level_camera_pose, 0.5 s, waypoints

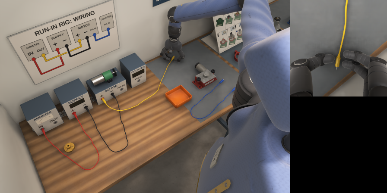R 154 1138 1208, 1 100 5, -94 -1 35, 21, tips 0 -23 158, 15 21 160, -15 21 160. Base. Camera 1142, -2 79 62, 100 3 0
R538785552501600505406499535021t500500500i500500500m500500500 B500500500

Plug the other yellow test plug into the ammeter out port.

R539785552501600505407499535007t500507500i500492500m500492500
